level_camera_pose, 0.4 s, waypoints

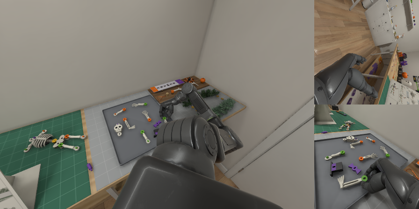R 55 534 481, -16 89 -42, -93 1 36, 8, tips 15 29 124, 16 60 125, 7 44 73, -10 40 65, -21 39 58. L -594 452 -509, -93 6 35, 26 -57 78, 96, tips 15 12 123, 21 -106 124, 4 -106 125, -13 -107 122, -28 -104 102. Base. Head -69 41. Camera 554, 1 66 75, 100 -2 0
R514633370484589458407501536008t500500500i500500500m500500500r500500500l500500500 L351613123407506535526443578096t500500500i500500500m500500500r500500500l500500500 B500500500 E500500

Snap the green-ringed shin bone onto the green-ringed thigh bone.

R511625371486589457406501533000t502517495i502483494m500500496r500500496l502500496
